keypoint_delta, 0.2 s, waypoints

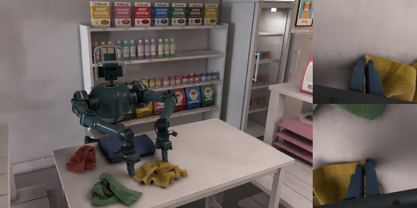R -121 807 1239, 11 99 -10, -75 14 65, 5. L 55 808 1380, 8 99 -13, 42 -15 -90, 4. Base. Camera 1723, 0 33 95, 100 -1 0

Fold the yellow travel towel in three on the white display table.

R500500500495500504502498498 L500499499499500505503498497
